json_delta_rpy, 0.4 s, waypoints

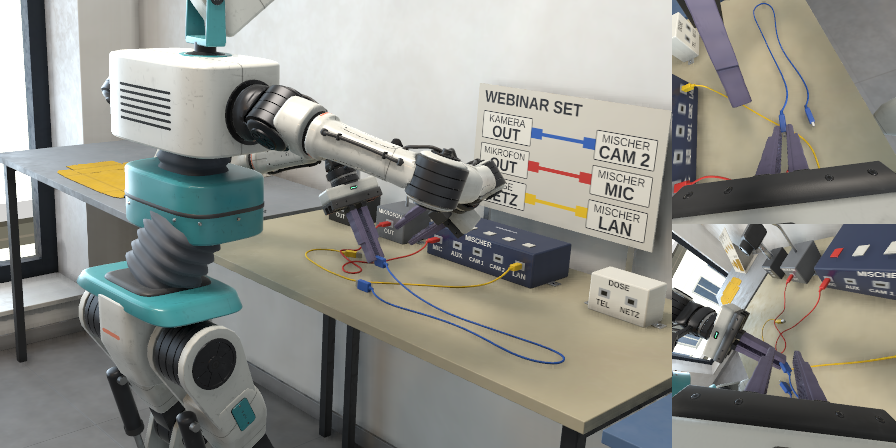R 430 -226 124, 10 80 -60, 41 -58 -70, 34. L 396 -164 60, 3 -53 -84, -97 18 -16, 10. Base. Camera -942 -1387 641, 68 68 -27, 72 -70 4

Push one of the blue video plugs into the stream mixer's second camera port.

{"right": {"position": {"x": 0.0, "y": -0.2, "z": -0.2}}, "left": {"position": {"x": 21.8, "y": 9.3, "z": 12.1}, "rotation": {"roll": -4.3, "pitch": -11.0, "yaw": -12.9}, "grip": 0.00}, "base": {"forward": 0.2, "left": 0.0, "turn_left": 0.0}}
